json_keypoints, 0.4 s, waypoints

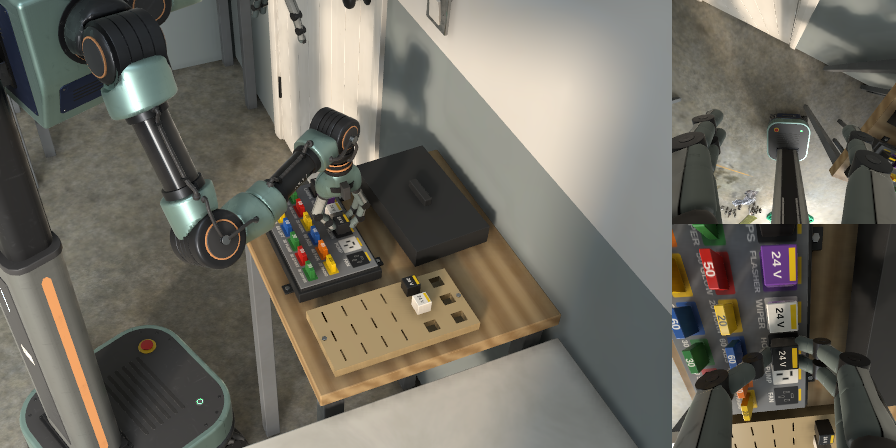R 395 -369 40, 6 -2 -100, 93 -35 6, 21, tips 0 -18 144, 12 19 146, -12 19 145. L 616 71 196, 0 0 -100, 0 -100 0, 126, tips 0 75 145, 12 -74 147, -12 -74 147. Base. Camera -438 -1237 1243, 48 51 -71, 73 -68 1
{"right": {"points": [387.5, -366.0, 159.6, 375.7, -361.8, 38.5, 413.7, -376.2, 41.1], "thumb": [0.0, -18.4, 143.9], "index": [11.5, 19.2, 145.9], "middle": [-11.5, 19.5, 145.5]}, "left": {"points": [616.2, 70.6, 316.1, 616.1, -2.3, 196.0, 616.0, 143.8, 196.1], "thumb": [0.0, 75.1, 145.4], "index": [11.5, -74.1, 146.5], "middle": [-11.5, -74.1, 146.5]}, "base": [0.0, 0.0, 0.000]}

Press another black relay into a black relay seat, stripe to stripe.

{"right": {"points": [387.6, -367.0, 144.1, 381.1, -364.0, 23.6, 405.6, -373.4, 25.0], "thumb": [0.0, 21.6, 116.9], "index": [11.5, -15.3, 127.6], "middle": [-11.5, -15.4, 127.7]}, "left": {"points": [617.5, 70.1, 315.5, 617.4, -2.8, 195.4, 617.3, 143.3, 195.6]}, "base": [-0.4, -0.1, 0.001]}
